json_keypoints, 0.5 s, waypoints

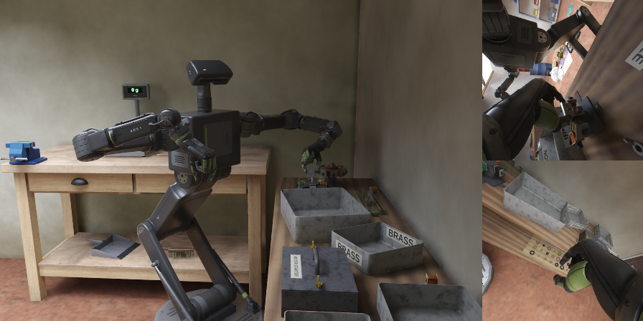R 339 -310 215, -1 0 -100, 87 50 -1, 13, tips 15 27 124, 15 67 126, 7 43 74, -10 40 66, -21 39 60. L 339 332 119, 35 -48 -80, 81 59 0, 15, tips 15 -27 124, 15 -68 125, 7 -45 62, -10 -42 56, -22 -41 51. Base. Camera 1338 -1224 562, -66 72 -21, 74 67 -2
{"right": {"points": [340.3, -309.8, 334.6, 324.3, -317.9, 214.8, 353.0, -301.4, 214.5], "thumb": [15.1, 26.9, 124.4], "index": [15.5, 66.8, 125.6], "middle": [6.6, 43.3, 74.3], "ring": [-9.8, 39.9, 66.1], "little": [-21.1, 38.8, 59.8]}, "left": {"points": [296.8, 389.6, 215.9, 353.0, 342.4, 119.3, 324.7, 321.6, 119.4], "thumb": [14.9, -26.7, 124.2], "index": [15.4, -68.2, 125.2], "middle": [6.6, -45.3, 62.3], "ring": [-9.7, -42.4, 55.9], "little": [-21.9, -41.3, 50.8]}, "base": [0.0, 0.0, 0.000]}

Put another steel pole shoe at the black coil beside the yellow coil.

{"right": {"points": [340.3, -310.0, 334.6, 324.2, -318.0, 214.9, 352.8, -301.5, 214.5], "thumb": [15.3, 26.8, 124.4], "index": [15.9, 66.5, 125.6], "middle": [6.6, 43.3, 74.0], "ring": [-9.9, 39.9, 66.1], "little": [-21.6, 38.6, 59.8]}, "left": {"points": [298.9, 388.7, 214.9, 348.9, 337.3, 118.1, 332.6, 325.4, 118.2], "thumb": [16.2, -42.1, 120.2], "index": [17.3, -53.3, 121.2], "middle": [6.7, -44.5, 62.9], "ring": [-9.8, -42.6, 55.7], "little": [-21.6, -41.3, 50.8]}}
